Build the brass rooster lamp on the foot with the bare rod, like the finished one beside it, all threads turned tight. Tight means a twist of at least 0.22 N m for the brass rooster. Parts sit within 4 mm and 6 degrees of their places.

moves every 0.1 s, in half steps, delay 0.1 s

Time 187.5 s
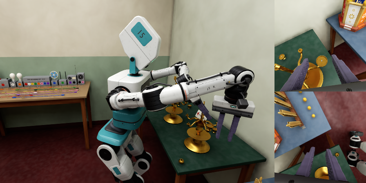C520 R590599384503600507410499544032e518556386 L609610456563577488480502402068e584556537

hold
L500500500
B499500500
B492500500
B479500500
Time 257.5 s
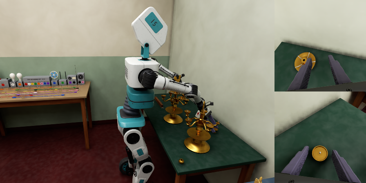C520 R664679521548577457434500425068e594588499 L645651675559571539555500417048e541568666

R500500500500500500460
hold
R500500500
R500500502500500500460
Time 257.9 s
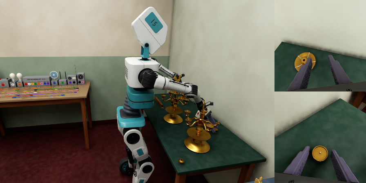C520 R664679521548576457434500425043e594588499 L645651675559571539555500417048e541568666

R500500502500500500490
R500500500500500500490
R500500498500500500490
hold
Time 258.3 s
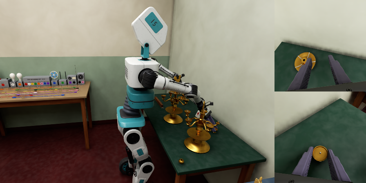C520 R664679521548576457434500425042e593588499 L645651675559571539556500417048e541568666

hold
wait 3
R500484500
R500464500
R502440494500504500500
